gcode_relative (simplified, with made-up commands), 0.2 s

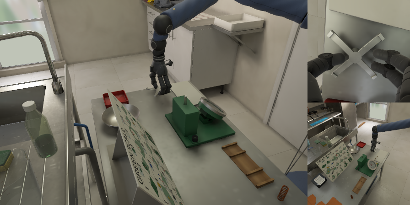R 803 -586 28, 1 0 -100, -17 99 0, 54, tips 0 -39 164, 15 38 165, -15 37 164. Base. Camera 1150 414 650, -25 -79 -55, -95 32 -3

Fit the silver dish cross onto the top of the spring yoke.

G91 G1 X0.0 Y0.1 Z-8.3 A0.0 B0.0 C0.0 S54.5
